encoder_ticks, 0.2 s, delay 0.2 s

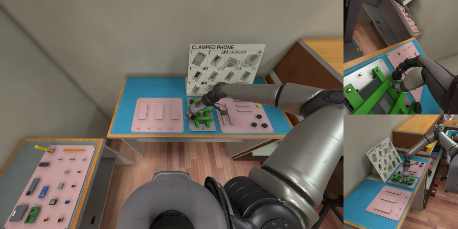R joints 118 48 37 102 -31 -45 -89, 432 -122 57, 1 -1 -100, -19 98 -1, 30, tips 13 18 105, 20 60 105, 5 60 105, -9 34 55. Torso joints 830. Base. Head 0 59. Camera 119 -2 603, 52 0 -86, 0 -100 0
3388,2593,2469,3213,1696,1531,1035,30,13,18,105,20,60,105,5,60,105,-9,34,55,830,0,0,2048,2049,2719

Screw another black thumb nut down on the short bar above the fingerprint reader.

3276,2426,2577,3017,1639,1150,595,21,13,24,105,20,56,105,5,55,105,-9,34,55,830,0,0,2048,2049,2719
